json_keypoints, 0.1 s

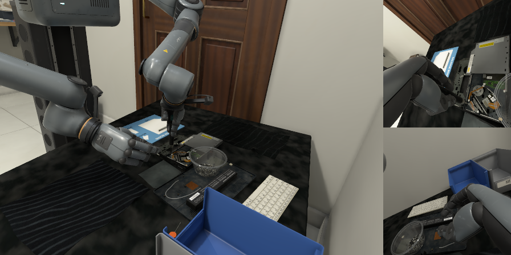R 514 -104 642, 30 81 -50, 94 -35 1, 8, tips 17 29 123, 25 64 125, 6 44 75, -13 40 67. L 455 56 618, -8 -2 -100, 70 -71 -4, 8, tips 17 -34 123, 24 -58 124, 6 -58 124, -14 -43 56. Base. Camera 883 -468 960, -50 74 -44, 81 59 7
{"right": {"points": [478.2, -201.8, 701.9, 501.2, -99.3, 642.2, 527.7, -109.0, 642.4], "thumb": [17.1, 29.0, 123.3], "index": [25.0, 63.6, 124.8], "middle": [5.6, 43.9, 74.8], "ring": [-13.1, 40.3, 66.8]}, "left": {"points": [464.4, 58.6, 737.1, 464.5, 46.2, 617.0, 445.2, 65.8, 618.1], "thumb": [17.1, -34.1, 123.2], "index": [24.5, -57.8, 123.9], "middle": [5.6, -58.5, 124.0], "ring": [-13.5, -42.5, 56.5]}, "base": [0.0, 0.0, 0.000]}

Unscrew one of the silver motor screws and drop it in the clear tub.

{"right": {"points": [478.4, -201.8, 701.9, 501.2, -99.3, 642.2, 527.9, -109.0, 642.4], "thumb": [16.9, 29.3, 123.4], "index": [25.0, 63.2, 124.7], "middle": [5.6, 43.9, 74.4], "ring": [-13.2, 40.1, 66.5]}, "left": {"points": [464.4, 58.5, 737.1, 462.0, 48.8, 617.1, 447.9, 63.0, 617.9], "thumb": [20.8, -69.1, 105.3], "index": [23.0, -39.0, 115.2], "middle": [5.6, -39.1, 113.1], "ring": [-13.4, -42.4, 56.6]}}
